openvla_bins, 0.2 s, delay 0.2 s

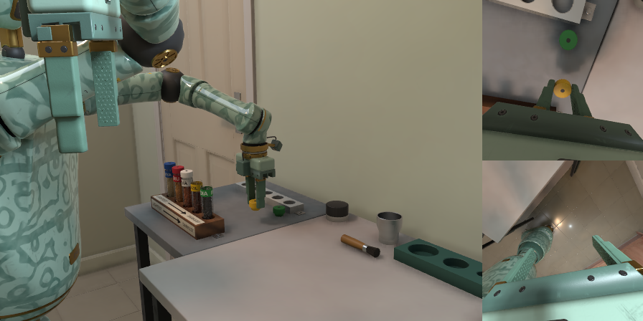R -134 -33 427, 3 97 25, 4 25 -97, 110. L 38 105 1214, 3 97 24, 53 18 -83, 31. Base. Camera 1261, -3 -97 -25

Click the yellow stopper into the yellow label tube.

128 128 128 128 128 128 255 104 102 122 128 128 128 49 128 128 128
